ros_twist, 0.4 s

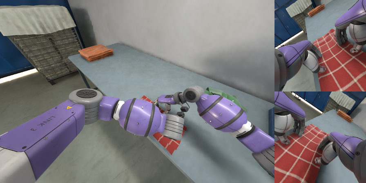R 492 -144 819, -8 9 -99, 62 78 2, 39, tips 15 20 124, 21 74 125, 4 74 125, -13 75 122. L 408 -67 820, 9 -7 -99, -72 -69 -2, 39, tips 15 -19 124, 21 -74 126, 4 -74 125, -12 -75 122. Base. Head 0 45. Camera 171 0 1305, 71 0 -71, 0 -100 0

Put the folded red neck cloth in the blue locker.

right_twist: {linear: {x: -0.002, y: 0.003, z: -0.012}, angular: {x: 0.00, y: 0.00, z: 0.00}}
right_gripper: {position: 0.039}
right_thumb: {thumb_x: 0.000, thumb_y: 0.000, thumb_z: 0.000}
right_index: {index_x: 0.000, index_y: 0.000, index_z: 0.000}
right_middle: {middle_x: 0.000, middle_y: 0.000, middle_z: 0.000}
right_ring: {ring_x: 0.000, ring_y: 0.000, ring_z: 0.000}
left_twist: {linear: {x: 0.000, y: 0.000, z: -0.006}, angular: {x: 0.00, y: 0.00, z: 0.00}}
left_gripper: {position: 0.039}
left_thumb: {thumb_x: 0.000, thumb_y: 0.000, thumb_z: 0.000}
left_index: {index_x: 0.000, index_y: 0.000, index_z: 0.000}
left_middle: {middle_x: 0.000, middle_y: 0.000, middle_z: 0.000}
left_ring: {ring_x: 0.000, ring_y: 0.000, ring_z: 0.000}
cmd_vel: {linear: {x: 0.000, y: 0.000}, angular: {z: 0.000}}
head: {pan: 0.00, tilt: 0.00}
